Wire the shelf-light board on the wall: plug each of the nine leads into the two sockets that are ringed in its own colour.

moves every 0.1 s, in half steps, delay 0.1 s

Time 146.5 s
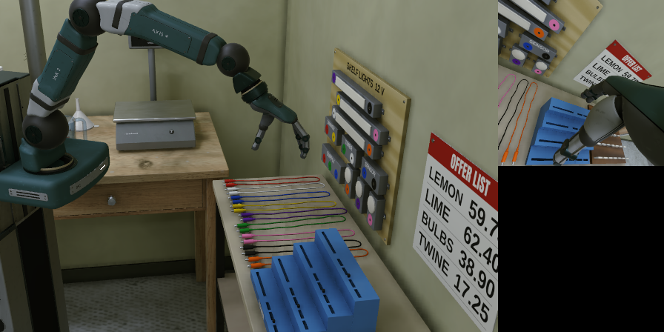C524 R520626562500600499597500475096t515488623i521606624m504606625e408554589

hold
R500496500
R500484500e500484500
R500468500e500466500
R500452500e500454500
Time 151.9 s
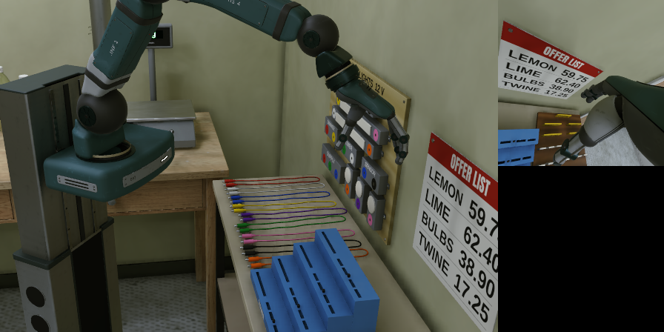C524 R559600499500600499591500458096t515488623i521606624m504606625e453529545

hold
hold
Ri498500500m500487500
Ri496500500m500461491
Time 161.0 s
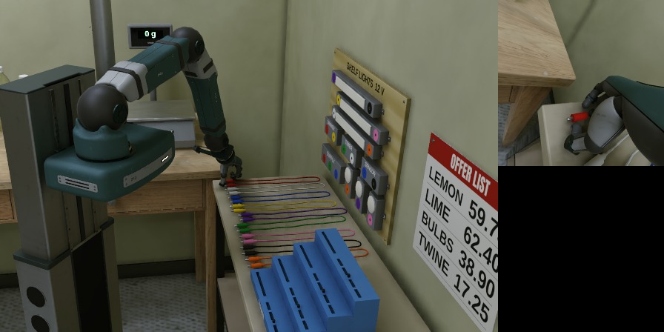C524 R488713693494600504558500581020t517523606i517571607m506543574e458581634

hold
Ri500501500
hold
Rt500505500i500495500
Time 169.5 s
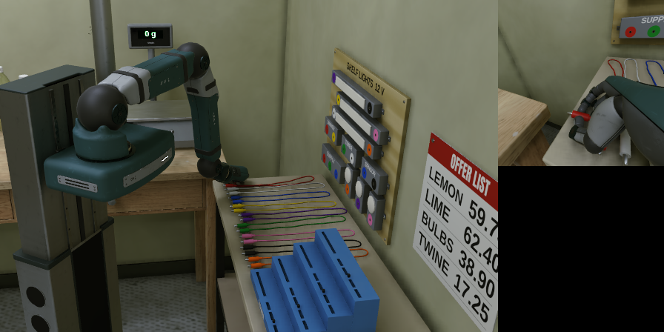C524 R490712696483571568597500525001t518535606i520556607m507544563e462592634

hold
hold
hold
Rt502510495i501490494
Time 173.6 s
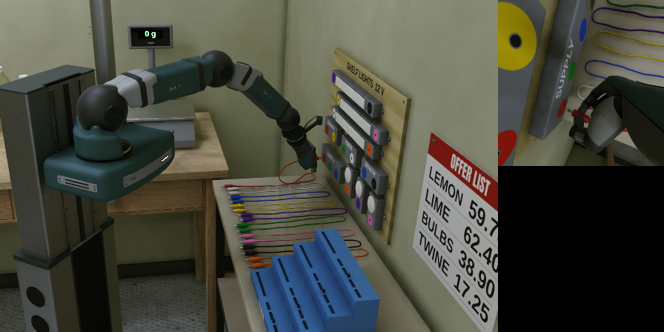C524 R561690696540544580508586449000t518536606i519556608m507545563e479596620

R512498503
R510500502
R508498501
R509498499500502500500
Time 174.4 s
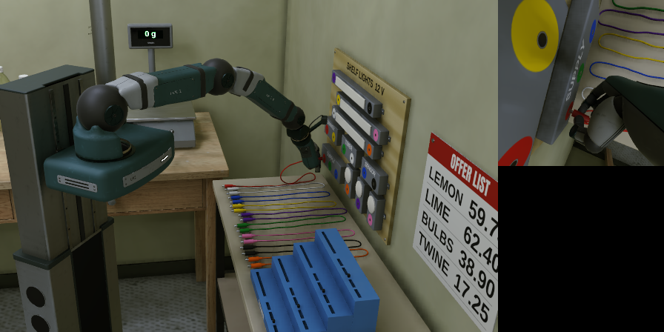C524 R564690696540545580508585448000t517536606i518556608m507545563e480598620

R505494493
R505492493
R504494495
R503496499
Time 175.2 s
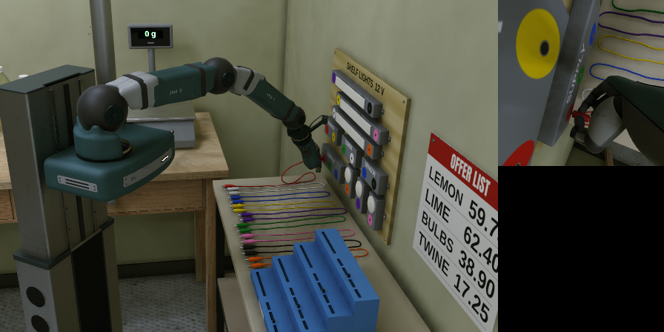C524 R564690696540545580508585448000t517536607i518556609m507545563e480598619

R505494498
R505492498
R509492499
R513490499
R515490500503502499500
R517490500
R516490502
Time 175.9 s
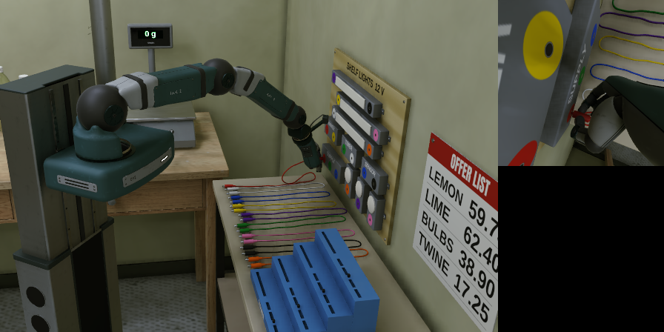C524 R565690696541545580508585448000t516536606i518556609m507545563e480599619

R516492502
R517490500
R519490501501502498500
hold
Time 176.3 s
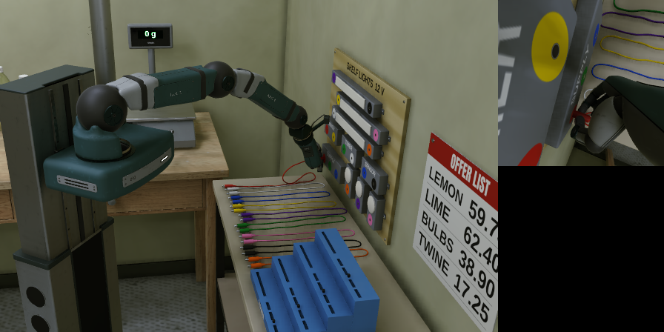C524 R566690696541545580507585448000t516536606i518557609m507545563e481601619

hold
R514492502501500498500t505522485i505477482
R504494500t503511494i503488493
R494498500500500500500t500499500i500499500
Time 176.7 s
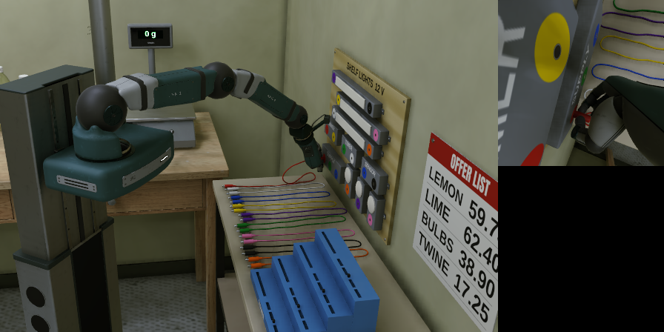C524 R566689696541545579507585448000t515536606i518557609m507545563e481600619

R492498499t500497500i500502500
Rt499495501i499505500
Rt500490500i499512499m500499503
R497502503t501493501i499510498m500498507
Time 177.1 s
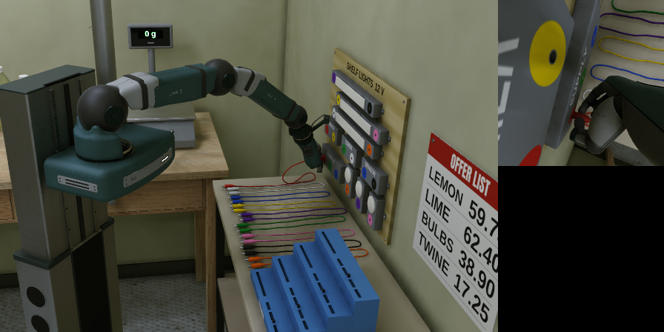C524 R565689695541545579507585448008t515531607i518562609m507545563e481599619

Rt501496500i499506499m500498507
R497500501500500500500t501500499i500500499m500499507
R497496497t500495500i499504500m500500505
R491490485t500495500
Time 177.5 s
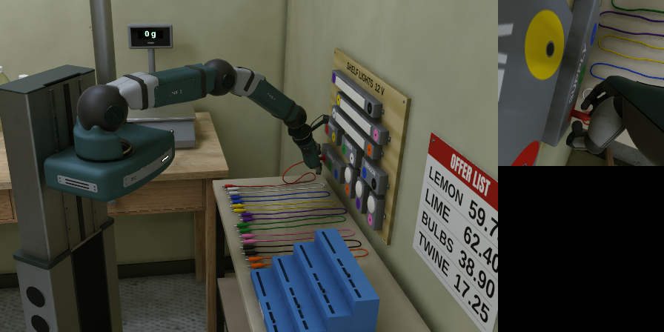C524 R564689696541545580507585448014t517526606i517568608m507543572e480598619

R481482473t500496500m500501502
R454468469500498500500i500501500
R430460472499492497500
R413462476494478493500
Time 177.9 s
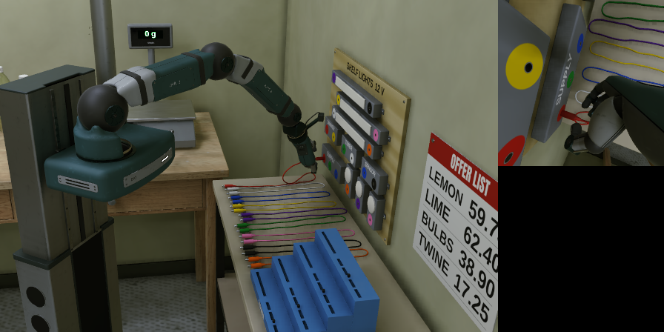C524 R556684690539545580509585448020t517523606i517572608m507544574e478582618

R409474480488462487500
R421490488482450480500
R434502493479444477500
R442508498479442477500
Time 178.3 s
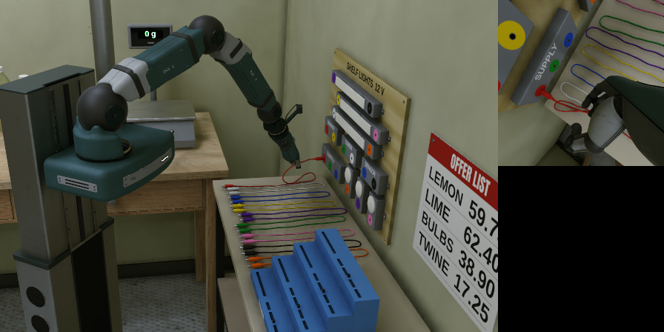C524 R539681687519550585536577447020t517523606i517572608m507544574e473569617

R444508499479444477500
R445508497480444475500
R445508497480442475500
R447506498478442474500
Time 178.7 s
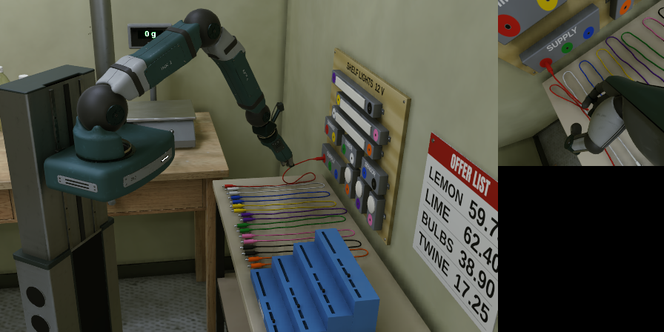C524 R527683686495561579569560458020t517523606i517572608m507544574e470565617

R447506498478444474500
R447508498481444473500
R446508500481444473500
R446508500479444472500
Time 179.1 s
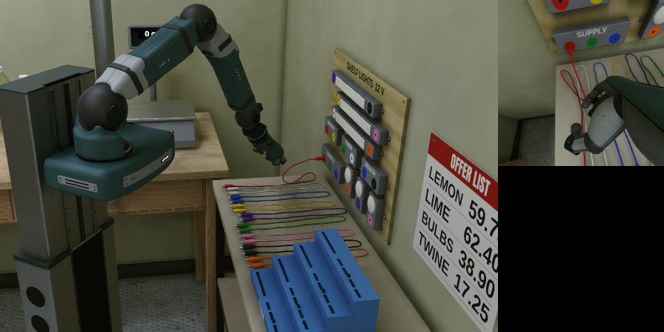C524 R516685685479574564590540484020t517523606i517572608m507544574e467563618

R446506500479444472500
R446506500481444473500
R445506502481444473500
R445506502481444473500
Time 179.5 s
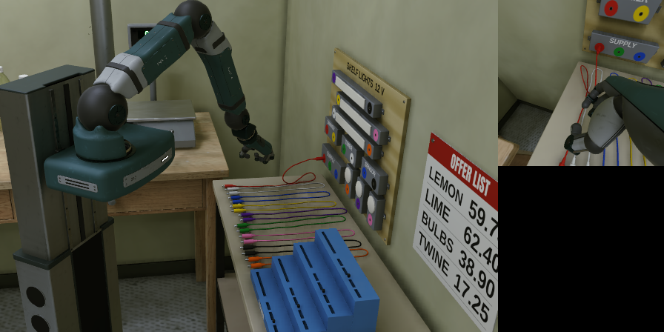C524 R505687684474587543596520518020t517523606i517572608m507544574e463561620

R446508500482444471500
R446508500482444471500
R448508501482444471500
R447520502483446472500
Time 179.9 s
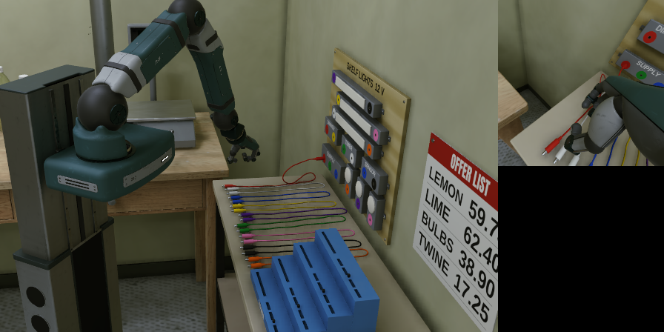C524 R494689682480596521585506553020t517523606i517572608m507544574e459559622

R452536502484450474500
R467556502490466483500
R485566500495484491500
R494560500499494497500
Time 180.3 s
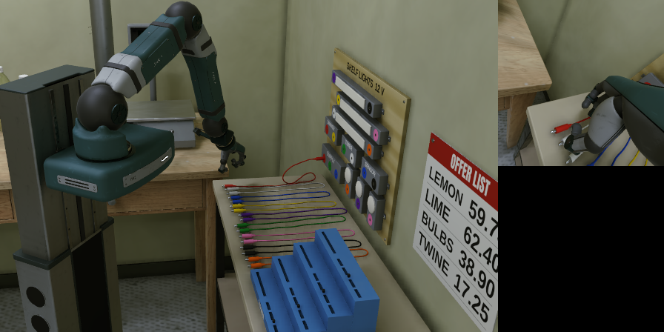C524 R488700682490599509569500572020t517523606i517571608m507544574e458566627

R497540501
R498520499
hold
hold
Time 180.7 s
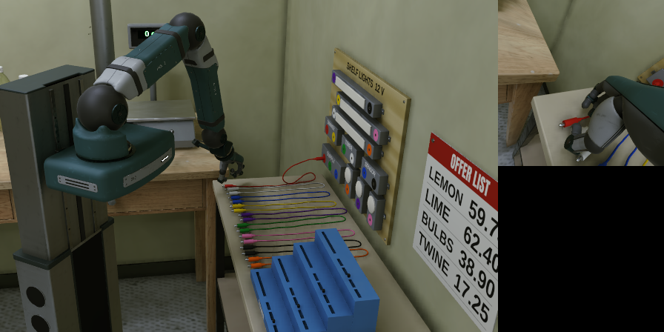C524 R488705682490599509569500573020t517523606i517571608m507544574e459571629

hold
R500520500
R499540502
R499542502
R500526500
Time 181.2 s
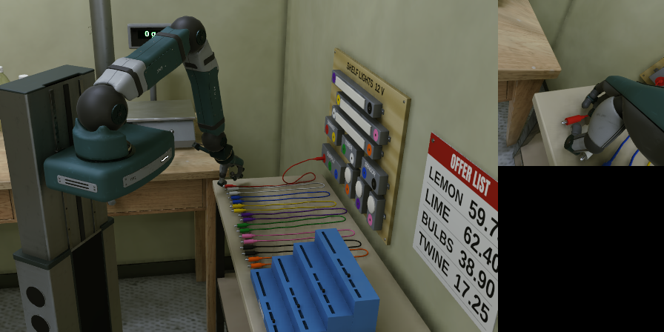C524 R488710682490599509569500573020t517523606i517571608m507544574e460576630

R499512497
hold
hold
hold
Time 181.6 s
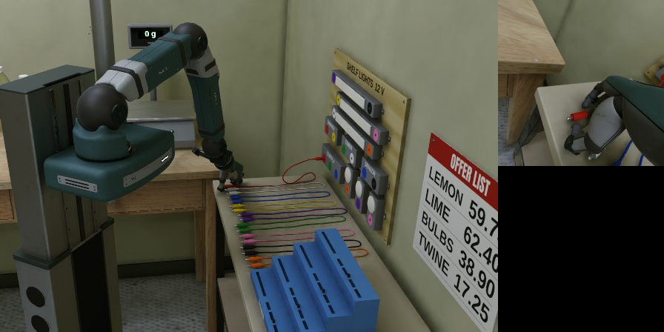C524 R488713682490599509569500573020t517523606i517571608m507544574e461577631

R500500500t501505500i501495500
hold
Ri501495500
Ri500495500
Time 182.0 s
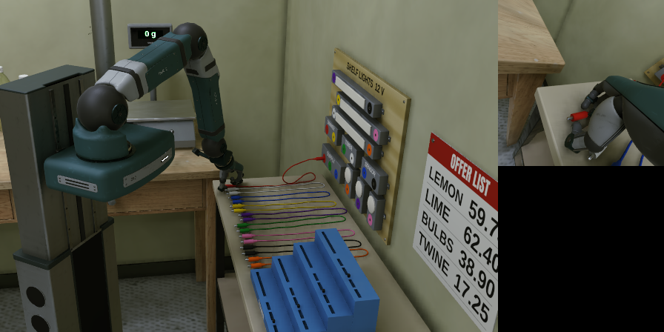C524 R488713682490599509569500573014t517526607i518567608m507544574e461578631

Rt500501500i500495500
Rt499497500i500495500
Ri500495500
Ri501495500
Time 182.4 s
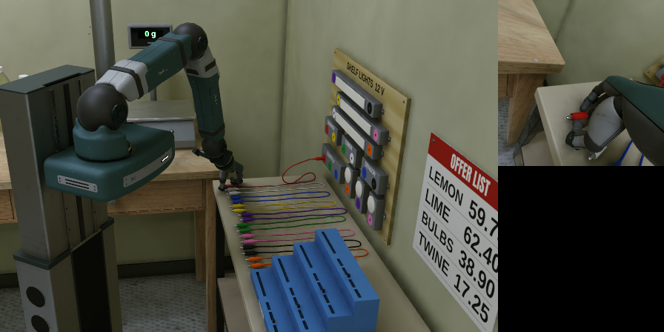C524 R488713682490599509569500573011t517526607i518562608m507544574e461578631

Rt500498500i501495500
Ri501495500
Ri500495500
Ri500495500
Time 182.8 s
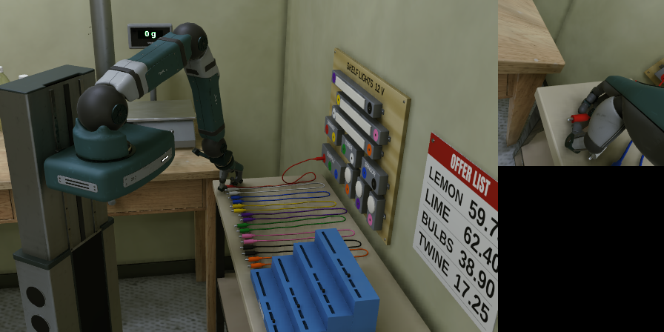C524 R488713682490599509569500573011t517524606i519556608m507544574e461578631

Rt500503499i500498498
Rt500508498i501495496m500500498
Rt501512496i502491493m500500497
Rt501511496m500500497
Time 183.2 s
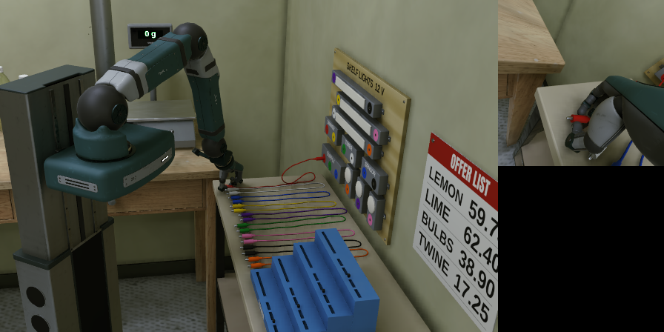C524 R488713682490599509569500573005t517528606i519552606m507544573e461578631

Rt501510496i502489494m500500497
Ri501487494m500500497
Ri501487493m500500497
Rm500500497
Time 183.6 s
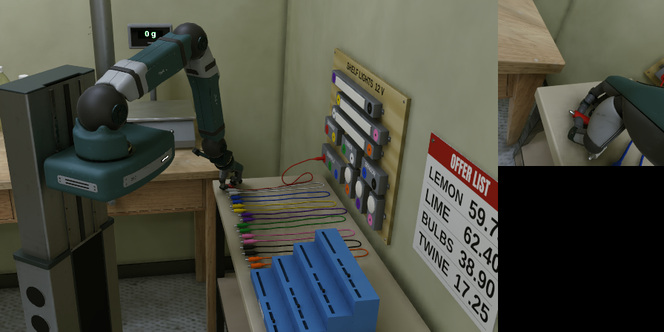C524 R488713682490599509569500573000t518533606i519553608m507544569e461577631

hold
R502492501504504501500t500505496i502488492m500500497
R507478505509512506500i502488493m500500497
R513474512515524510500t500504496i502489493
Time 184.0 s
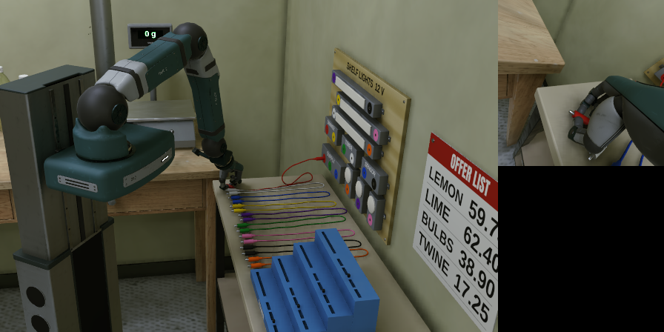C524 R488712683490599511570499571000t518533607i519553609m507544566e461576630

R519484516526536515500m500501498
R524496520535544521500
R525502523538546524500t499503496m500501499
R521506522535540521500t499503497
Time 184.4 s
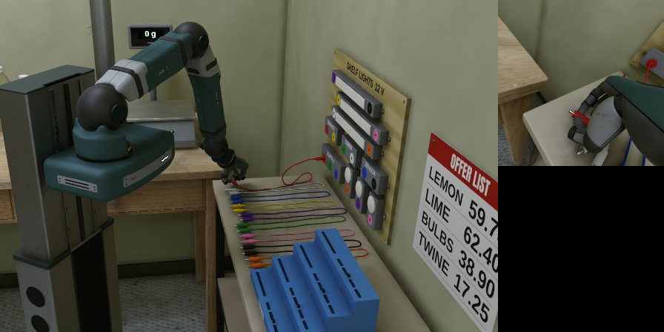C524 R492709687483593533586497550001t519533607i519553609m507545563e462579630

R517512516530530516500
R511516509527526513500
R508518507532524511500
R504516501531520508500
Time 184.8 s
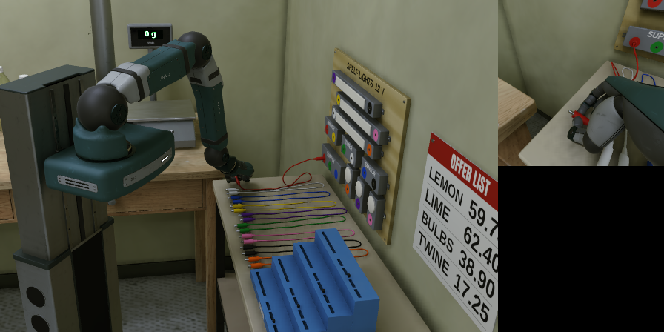C524 R495711692482581556595500530001t519533607i519553608m507545563e464587632

R501512498524514505500
R501508496514508503500
R501504498
hold
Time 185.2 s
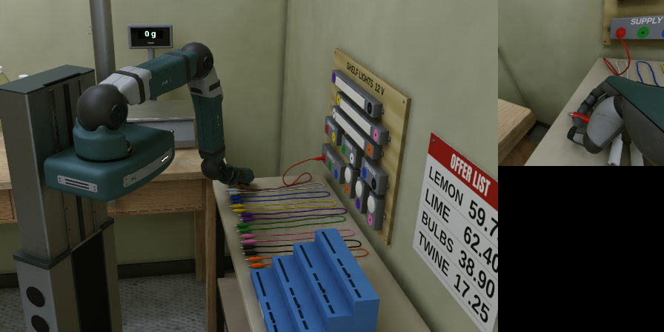C524 R495712692485571569598500521002t519532607i519553608m507545563e465591632

R500502500500500500500
Rt497504497i502490494
hold
Rt499511493i504483488m500500501
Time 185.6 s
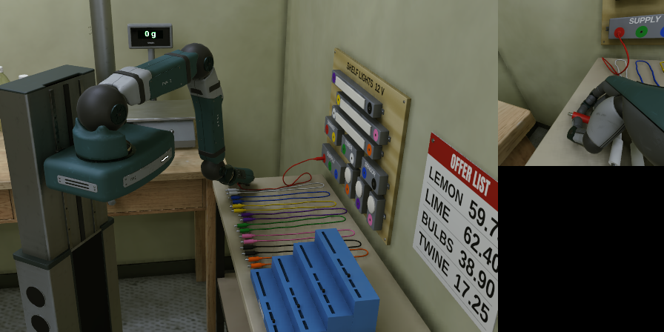C524 R495712692485571569598500521002t519532607i519553608m507545563e465591632

Rt500519487i505477480
R498502499t501520486i505476479
Rt501522484i506474477m500500499
Rt501522485
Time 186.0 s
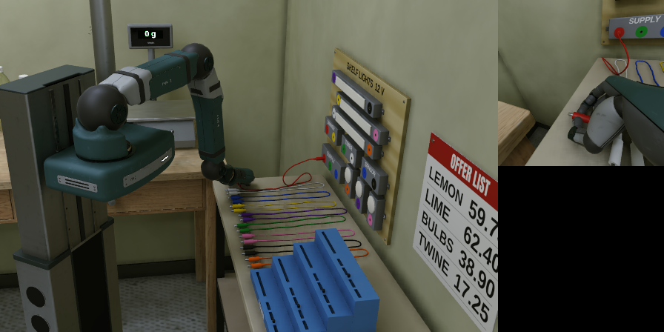C524 R495712692485571569598500521001t518533607i519553609m507545564e465591632

Ri506474478
hold
hold
hold
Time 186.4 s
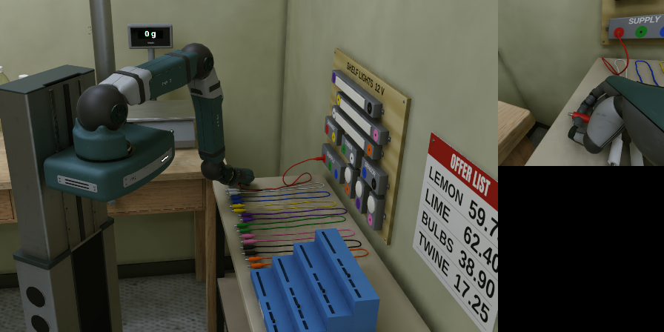C524 R495712692485571569598500521001t518533607i519553609m507545563e465591632

hold
R500500500500500500500
hold
hold
hold
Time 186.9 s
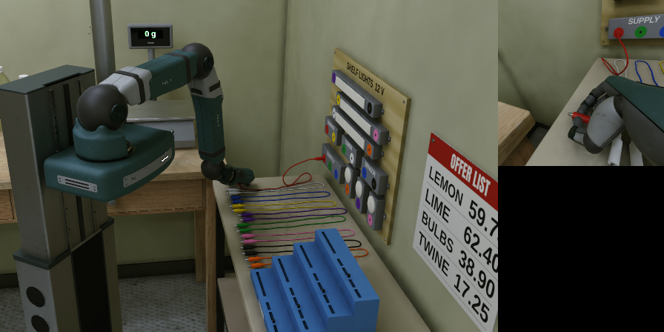C524 R495712692486570570598500520001t518533608i519553609m507545563e465591632

R500500500500500500500
hold
hold
Ri506474476
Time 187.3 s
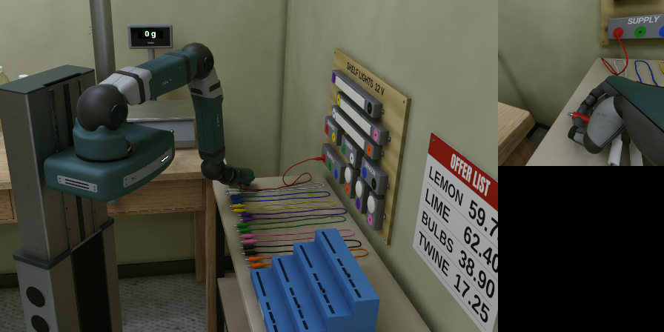C524 R495712692486570570598500520001t518533608i519553609m507545563e465591632

hold
Rt500513493i504483488
Rt500501499i500498499
Rt500498500i500502500
Rt500495501i500504500
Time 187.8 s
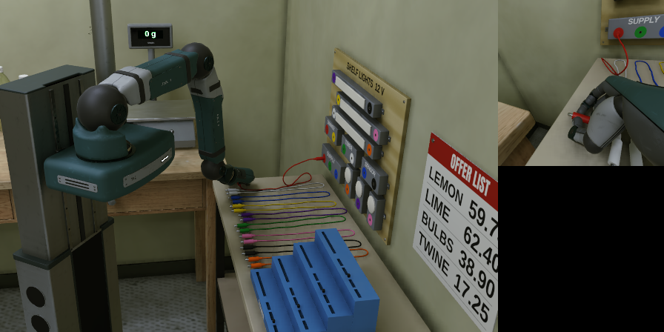C524 R495712692486570570598500520002t519533608i518555610m507545563e465591632

Rt500492500i499512499m500499502
Rt499491499i499513498m500499506
Rt499498498i499508498m500498507
Rt499503499i499502499m500499507
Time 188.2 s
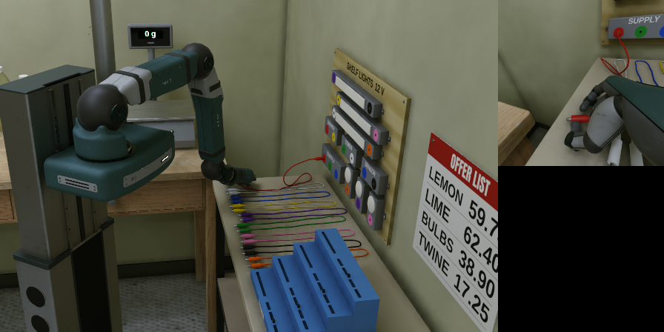C524 R495712692485570570598500520016t518524607i518567608m507544568e465591632

Ri500498500m499500506
Rm499501505
Ri500499500
Rm500500503
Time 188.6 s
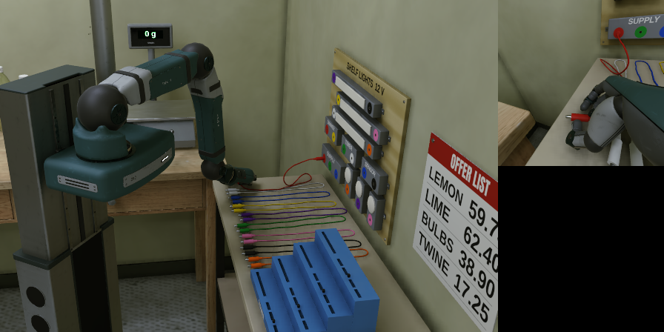C524 R495712692486570570598500520011t517528607i518565608m506544573e465591632

hold
hold
hold
Rm500501502
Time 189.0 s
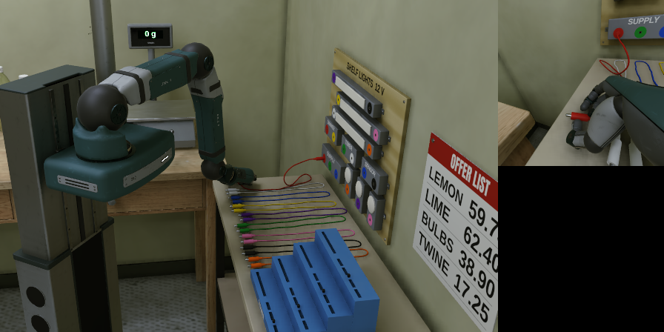C524 R496712692486570570598500520011t517529607i517565608m506543574e465591632

hold
hold
R497504501
Rm500500501
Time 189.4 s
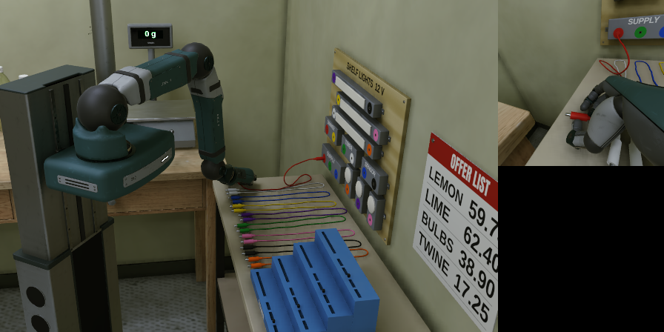C524 R495712692485570569598500520011t517529607i517565608m506544575e465591632

hold
Rm500501500
Rm500500499
hold
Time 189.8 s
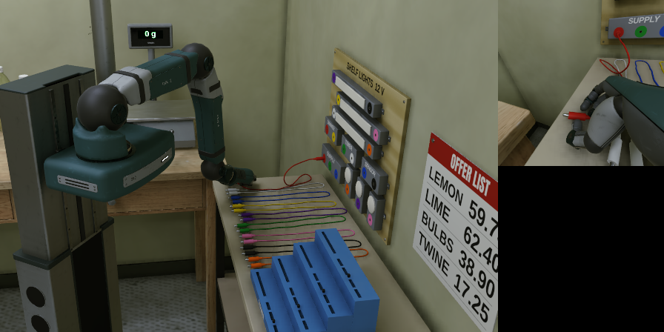C524 R495712692485570569598500520011t517529607i517565608m506544575e465591632

Rt500504500i500496500
Rt500505500i500495500
Ri501495500
Rt500498499i501495499
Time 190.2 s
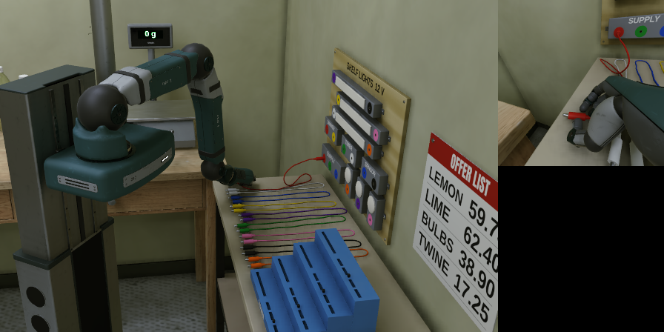C524 R495712692485570570598500520005t517532607i518561608m506544574e465591632

Ri501495500
Ri500495500
Ri500495500
Ri500495500
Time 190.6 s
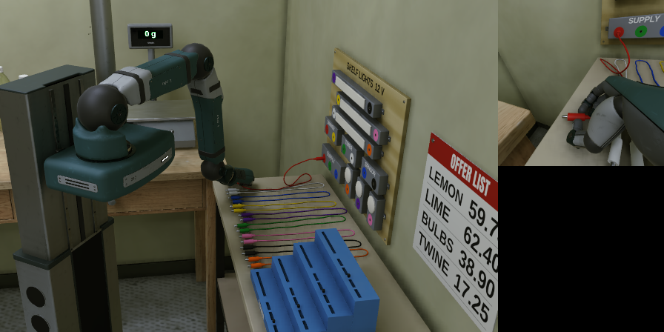C524 R495712692485570570598500520006t517529606i519556608m506544574e465591632

Rt500502500i500498499
Rt501506498i501496497m500500498
Rt501508498i501494496m500500497
Rt501507497m500500497
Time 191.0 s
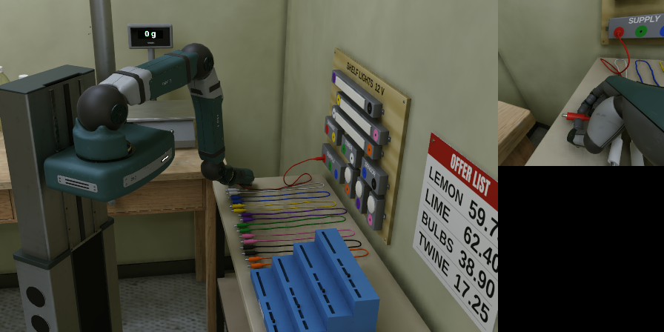C524 R495712692485570570598500520002t518532606i519554607m506544572e465591632

Rt500506497i501493497m500500497
Rt500503498i501495498m500500497
Rm500500497
Rm500500497
Rt500507496i502491495m500500497
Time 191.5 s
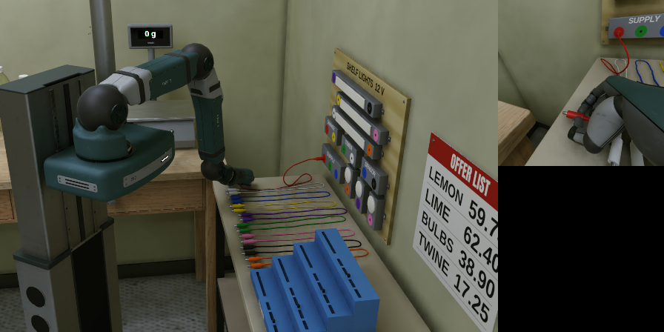C524 R495712692485570570598500520001t519533607i519555608m506544568e465591632

Rt500510494i502488493m500500497
Rm500500497
Rt500512493i501487492
Rm500501498
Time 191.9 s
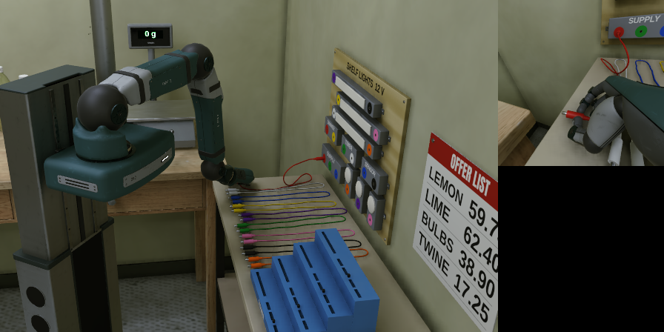C524 R495712692485570570598500520001t519533607i520555609m506544565e465591632

hold
R500498500
R500480500
R503456499
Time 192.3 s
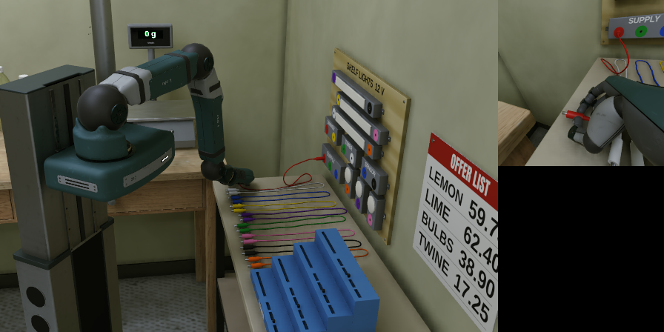C524 R495712692485570570598500520001t519534607i520555609m506545563e465590632

R513436499503508510500
R527426498506520522500
R542430498513530533500
R551440497514538540500
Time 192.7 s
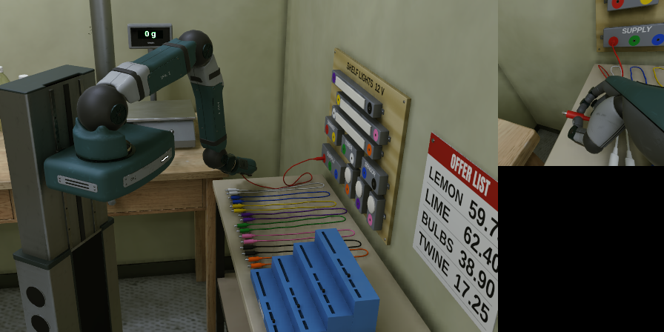C524 R499699692485567573599510511001t519534607i520555609m506545563e465577628

R557446497514544545500t501514492i502485490
R562446497514546546500t502517490i503482488
R562446495514548545500t502519488i504481486
R562448495515548543500t502521486i505479484
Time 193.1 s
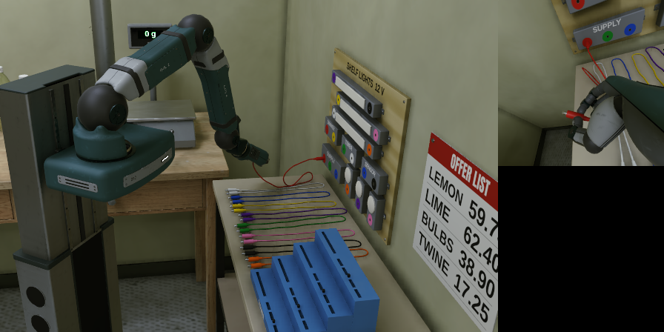C524 R511687692490554583590540484001t519534607i519554609m506545563e466568622

R562448497516550541500t502523484i505477482
R562446495514550540500t502524483i506477481
R562446495514550540500
R562444495514552540500i506476480
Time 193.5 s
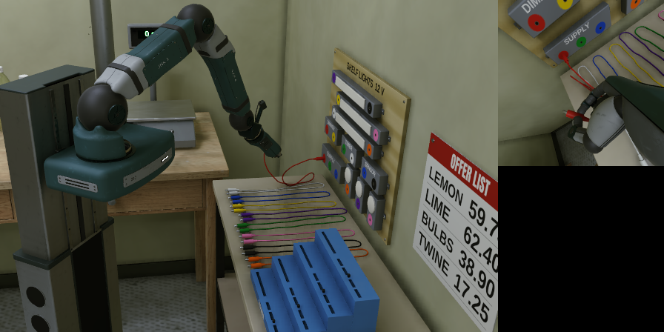C524 R524675692506544589564567462001t519534607i519554609m506545563e466561618

R562446497513552538500
R562446497512552535500
R569454500511550532500
R577464503508544527500
